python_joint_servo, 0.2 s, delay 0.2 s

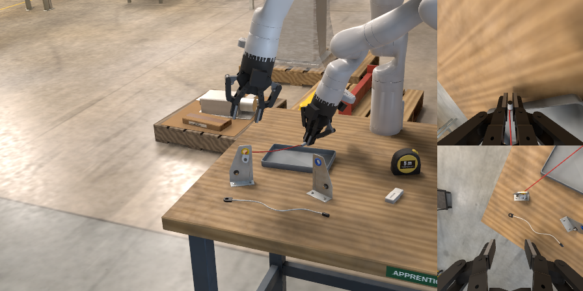R joints 41 35 47 81 -21 61 -111, 623 -236 242, 23 -11 -97, -87 42 -26, 50. L joints 59 63 -27 61 40 42 80, 328 -365 42, 17 -32 -93, -9 94 -34, 7. Camera 1287 837 758, -43 -79 -43, -86 50 -7
right.servo_j([0.723, 0.619, 0.818, 1.414, -0.359, 1.057, -1.939])
right.gripper.move(0.050)
left.servo_j([1.028, 1.107, -0.467, 1.059, 0.692, 0.738, 1.397])
left.gripper.move(0.007)

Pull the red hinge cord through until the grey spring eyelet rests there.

left.servo_j([1.034, 1.114, -0.458, 1.069, 0.698, 0.718, 1.384])
left.gripper.move(0.000)
